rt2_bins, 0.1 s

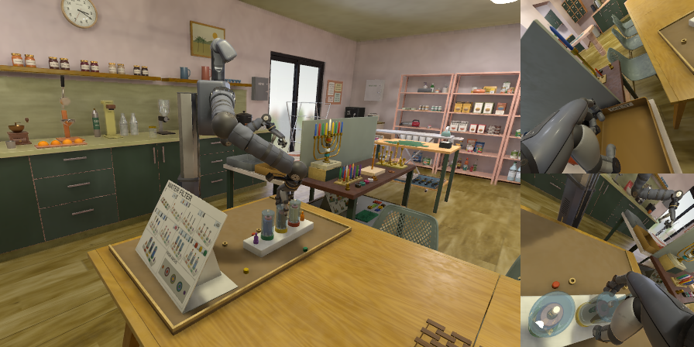R 317 -487 906, 0 0 -100, -9 100 0, 60, tips 14 9 124, 24 84 126, 7 84 126, -10 42 57, -22 42 53. L 460 320 1018, 0 0 -100, -86 51 0, 28, tips 16 -17 107, 16 -77 108, 6 -44 74, -10 -40 66, -21 -39 59. Base. Camera 55 -1550 1361, 14 95 -27, 99 -14 3

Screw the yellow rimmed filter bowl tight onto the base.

0 128 128 128 128 128 143 100 128 128 128 128 127 128 128 128 128 128 128 129 128 127 129 128 128 128 128 128 128 180 128 128 128 128 128 128 128 128 128 128 128 128 128 128 128 128 128 128
